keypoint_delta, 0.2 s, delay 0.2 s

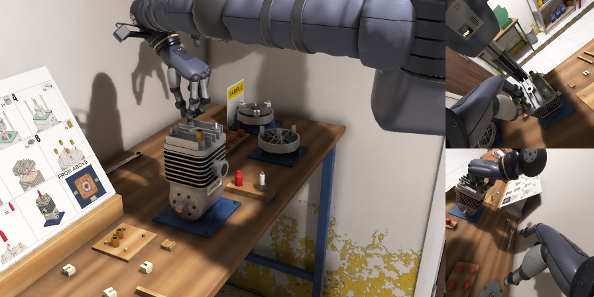R -113 287 1237, 0 100 0, -69 0 -73, 96, tips 15 -12 123, 24 104 125, 7 106 125, -10 40 66, -21 39 59. L -76 359 958, 2 100 -5, -84 4 55, 4, tips 15 -36 125, 24 -55 126, 6 -56 125, -10 -43 56, -22 -42 51. Base. Camera 1380, -1 42 91, 100 1 0

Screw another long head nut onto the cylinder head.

R499501500501499500501499500t500500500i500502499m500500500r500500500l500500500 L499501499495500502502500497t500503500i500497500m500497500r500500500l501500500 B500500500
